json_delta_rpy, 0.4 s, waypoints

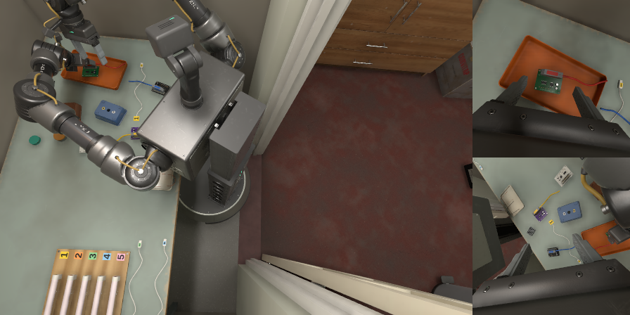R 466 5 336, -25 20 -95, 97 12 -23, 81. L 693 -36 99, 27 -42 -86, -84 -55 0, 90. Base. Camera -220 316 1142, 8 -30 -95, -86 -50 8

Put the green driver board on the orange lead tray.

{"right": {"position": {"x": -0.1, "y": -0.3, "z": 0.1}}, "left": {"position": {"x": -3.8, "y": 5.3, "z": 53.1}, "rotation": {"roll": 0.1, "pitch": 0.2, "yaw": -0.1}}}
